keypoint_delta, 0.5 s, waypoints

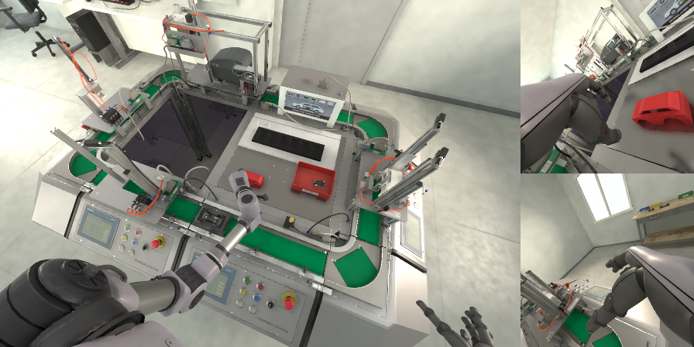R 471 586 -58, 15 51 84, 99 -3 -16, 96, tips 15 -12 123, 26 105 124, 5 106 125, -16 106 122, -40 102 103. L -96 790 421, -25 88 40, 20 45 -87, 35, tips 15 -12 124, 23 -80 125, 5 -44 74, -11 -40 66, -27 -37 60. Base. Head 36 60. Camera 885, 0 87 50, 100 0 0

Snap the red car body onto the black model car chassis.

R500500500 L544518553463493473495515474t500500500i500500500m500500500r500500500l500500500
